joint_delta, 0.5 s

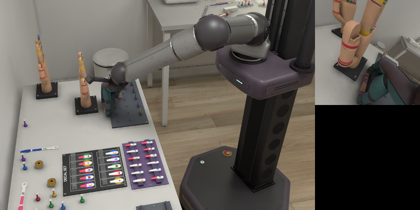R joints -29 72 -53 91 22 32 90, 573 -171 777, 17 -3 -98, -17 -98 0, 55, tips 15 -3 125, 15 91 127, 6 43 74, -9 40 66, -21 39 59. Torso joints 654. Base. Camera 922 966 1629, -37 -72 -58, -90 44 1

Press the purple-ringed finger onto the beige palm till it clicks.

R500500500500500500501489t500510500i500499498m500500499r500500500l500500500
